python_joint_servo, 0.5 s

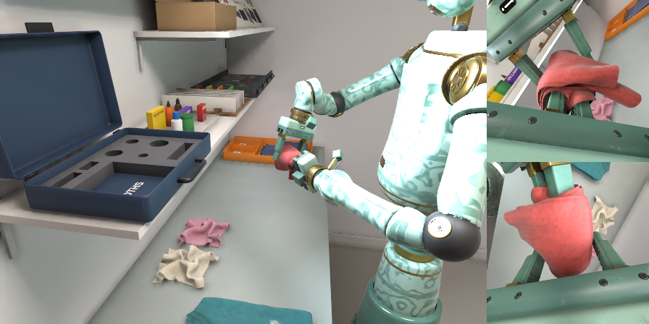R joints 57 10 -65 100 87 -119 -13, 429 32 1216, 25 19 -95, 75 58 32, 68. L joints 13 42 -49 114 158 -1 174, 414 55 1216, 61 -79 -2, -35 -24 -91, 10. Torso joints 605. Base. Camera 348 1017 1606, 20 -90 -38, -98 -22 0
right.servo_j([0.991, 0.174, -1.134, 1.749, 1.516, -2.071, -0.234])
right.gripper.move(0.068)
left.servo_j([0.233, 0.737, -0.863, 1.991, 2.764, -0.013, 3.029])
left.gripper.move(0.010)
torso.move(0.605)
base.move(0.000, 0.000, 0.000)

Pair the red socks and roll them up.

right.servo_j([0.992, 0.176, -1.134, 1.751, 1.519, -2.072, -0.232])
right.gripper.move(0.062)
